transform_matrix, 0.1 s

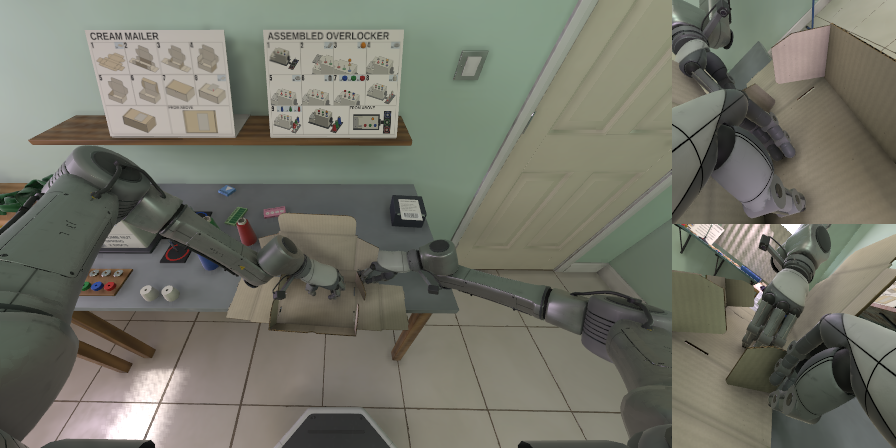R 523 -95 796, 5 49 -87, 9 87 49, 4, tips 17 39 134, 25 60 135, 6 58 134, -11 63 131. L 483 31 778, 10 2 -99, 1 100 2, 40, tips 12 -13 135, 24 -65 133, 6 -73 135, -11 -75 131. Base. Head 0 46. Camera 133 -3 1448, 70 0 -72, 0 -100 0
right matrix: -0.995 0.091 0.046 0.523 0.102 0.868 0.485 -0.095 0.004 0.487 -0.873 0.796; gripper: 0.004; thumb: 0.017 0.039 0.134; index: 0.025 0.060 0.135; middle: 0.006 0.058 0.134; ring: -0.011 0.063 0.131
left matrix: -0.995 0.007 0.103 0.483 0.009 1.000 0.015 0.031 -0.103 0.016 -0.995 0.778; gripper: 0.040; thumb: 0.012 -0.013 0.135; index: 0.024 -0.065 0.133; middle: 0.006 -0.073 0.135; ring: -0.011 -0.075 0.131
base: 0.000 0.000 0.000
head: 0.002 0.801

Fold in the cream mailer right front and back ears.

right matrix: -0.996 0.079 0.039 0.537 0.088 0.884 0.459 -0.075 0.002 0.461 -0.887 0.793; gripper: 0.009; thumb: 0.016 0.039 0.134; index: 0.026 0.064 0.136; middle: 0.007 0.065 0.136; ring: -0.011 0.064 0.132
left matrix: -0.995 0.012 0.101 0.483 0.012 1.000 -0.010 0.029 -0.101 -0.009 -0.995 0.766; gripper: 0.025; thumb: 0.015 -0.037 0.132; index: 0.024 -0.070 0.134; middle: 0.006 -0.072 0.134
base: 0.000 0.000 -0.001
